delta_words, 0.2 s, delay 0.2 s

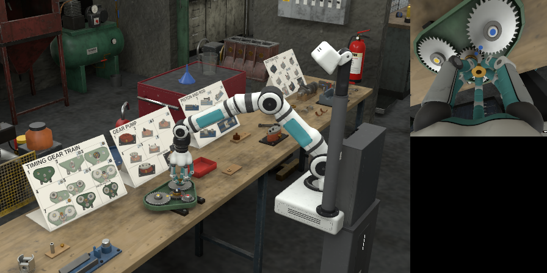R -107 1140 2060, -4 100 1, 90 4 -44, 23, tips 0 -18 147, 19 -5 146, 12 16 147, -12 17 147, -19 -5 147. Base. Camera 1247, 0 41 91, 100 0 0

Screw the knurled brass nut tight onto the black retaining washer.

R left 16 down 13 near 19 ccw 1 tipright 3 close 15t500526484i468511475m478470473r522470473l533511475 B500500500
